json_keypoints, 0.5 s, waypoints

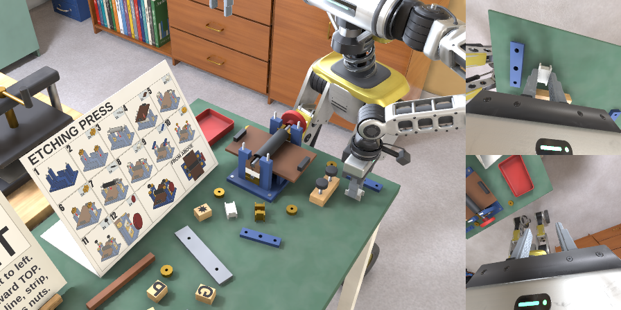R 323 -210 1142, 0 1 -100, -1 -100 -1, 48. L 329 297 865, 0 0 -100, 97 24 0, 22. Base. Camera 1111 743 1761, -48 -55 -68, -75 66 0
{"right": {"points": [323.4, -210.2, 1261.8, 323.2, -175.5, 1142.0, 322.7, -243.6, 1141.6]}, "left": {"points": [329.0, 297.8, 984.5, 349.5, 302.6, 864.5, 308.8, 292.4, 864.5]}, "base": [0.0, 0.0, 0.000]}

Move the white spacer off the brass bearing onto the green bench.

{"right": {"points": [325.4, -201.6, 1256.9, 324.6, -167.0, 1137.1, 325.3, -235.1, 1136.7]}, "left": {"points": [329.1, 298.1, 982.1, 354.9, 304.1, 862.1, 303.5, 291.3, 862.1]}, "base": [0.1, 0.0, 0.000]}
